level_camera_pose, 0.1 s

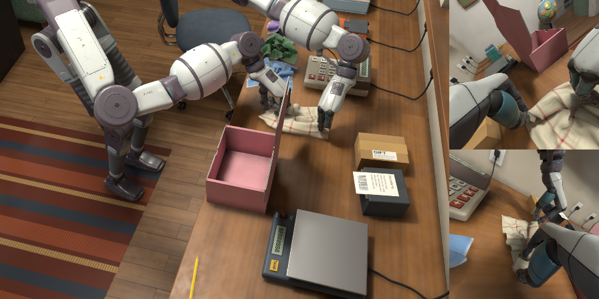R 169 968 1040, 0 100 -1, 81 0 -59, 19, tips 22 31 153, 23 86 155, 9 54 93. L 319 938 936, -1 100 0, 40 0 92, 0, tips 20 -47 153, 25 -66 155, 9 -56 79. Base. Camera 1743, 0 75 66, 100 0 0
R542742510500600499581500441019t500500500i500500500m500500500 L580735484499600500540500592000t500500500i500500500m500500500 B500500500

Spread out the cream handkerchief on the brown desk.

R542742510500600499581500441013t499504500i500497500m499500500 Lt502487496i502514495
